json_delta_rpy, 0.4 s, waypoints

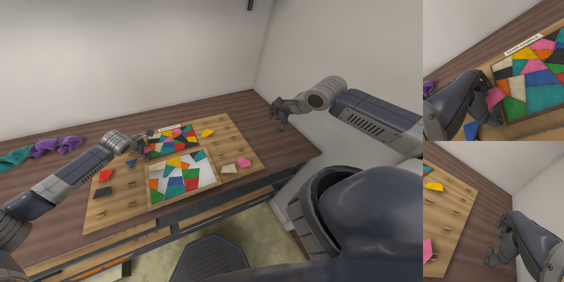R 430 -419 1011, 0 1 -100, 98 -20 0, 32, tips 15 14 109, 16 79 109, 6 44 74, -10 40 66, -22 39 60. L 609 138 849, 0 -13 -99, -99 -11 1, 32, tips 16 -14 108, 16 -79 109, 6 -44 74, -10 -40 66, -21 -39 59. Base. Camera 105 -27 1415, 61 -22 -76, -34 -94 0

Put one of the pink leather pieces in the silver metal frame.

{"right": {"position": {"x": 0.1, "y": -0.2, "z": -0.8}, "thumb": {"thumb_x": -0.1, "thumb_y": -0.2, "thumb_z": 0.0}, "index": {"index_x": 0.0, "index_y": 0.2, "index_z": 0.0}, "middle": {"middle_x": -1.0, "middle_y": 0.0, "middle_z": -0.2}, "ring": {"ring_x": 0.0, "ring_y": 0.1, "ring_z": 0.3}, "little": {"little_x": 0.2, "little_y": 0.0, "little_z": 0.1}}, "left": {"position": {"x": 0.4, "y": -0.3, "z": -2.0}, "rotation": {"roll": 0.6, "pitch": 0.4, "yaw": 0.5}, "grip": 0.23, "thumb": {"thumb_x": 0.6, "thumb_y": -6.6, "thumb_z": -2.0}, "index": {"index_x": 0.8, "index_y": 8.3, "index_z": -2.1}, "middle": {"middle_x": 0.0, "middle_y": 0.0, "middle_z": -1.2}, "ring": {"ring_x": 0.0, "ring_y": 0.0, "ring_z": 0.1}, "little": {"little_x": 0.2, "little_y": 0.0, "little_z": 0.1}}}
